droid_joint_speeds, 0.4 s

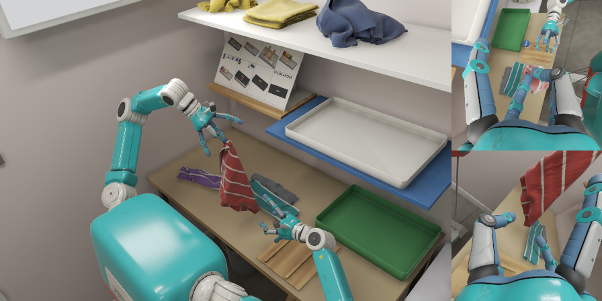R joints 42 66 -26 123 -50 47 -138, 391 -123 206, 0 97 -26, 100 0 0, 50, tips 0 -32 123, 96 0 108, 0 32 123, -93 0 111. L joints 128 63 -58 102 -60 76 -42, 375 53 472, 36 -59 -73, -62 -73 28, 0, tips 0 18 122, 75 0 122, 0 5 122, -75 0 122. Torso joints 304. Base. Camera -256 -722 1153, 51 62 -59, 73 -68 -8

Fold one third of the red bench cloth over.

[0.00, 0.00, 0.00, 0.00, 0.00, 0.00, 0.00, 0.60, 0.000, 0.000, 0.000, 0.000, 0.000, 0.000, 0.000, 0.000, 0.000, 0.000, 0.000, 0.000, -0.04, -0.06, 0.07, -0.09, 0.03, 0.13, -0.72, 1.00, 0.000, 0.000, 0.000, 0.000, 0.000, 0.000, 0.000, 0.000, 0.000, 0.000, 0.000, 0.000, -0.001, 0.000, 0.000, 0.000]
